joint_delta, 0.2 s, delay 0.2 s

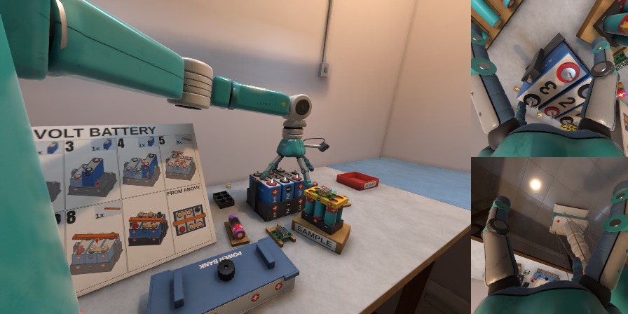R joints 98 98 -80 122 112 -91 -100, 349 -375 284, 0 0 -100, -82 58 0, 126, tips 0 -75 122, 96 0 108, 0 74 123, -98 0 106. L joints 78 44 -76 60 -90 82 -80, 593 288 94, 1 1 -100, -35 -93 -1, 126, tips 0 78 120, 98 0 106, 0 -74 122, -99 0 105. Torso joints 439. Base. Head 46 14. Camera 142 67 282, 67 70 -25, 72 -70 0

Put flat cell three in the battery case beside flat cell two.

R500499500499500500500500i502500498m500501499r500500500 L504505502507502504502489t500484503i464500517m500512501r537500517 B500500500
